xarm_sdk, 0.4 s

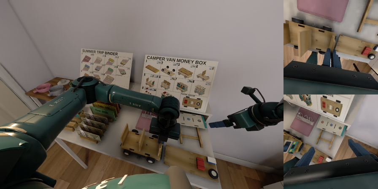R 474 -236 201, 40 31 -86, 61 -79 -1, 110. L 357 4 118, -1 1 -100, 1 -100 -1, 5. Base. Head 16 39. Camera 112 24 567, 75 22 -62, 28 -96 0
right.set_servo_cartesian([473.7, -235.8, 200.8, -179.6, -30.3, 37.5])
right.set_gripper_position(847)
left.set_servo_cartesian([357.0, 3.8, 117.6, -179.5, 0.4, 0.4])
left.set_gripper_position(37)
base.move(0.0, 0.0, 0.0)
head.move(16.2, 38.6)

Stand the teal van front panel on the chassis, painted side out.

left.set_servo_cartesian([356.3, 4.4, 106.5, -179.5, 0.3, -0.1])
left.set_gripper_position(0)
base.move(-0.2, 0.0, 0.0)
head.move(16.2, 38.7)
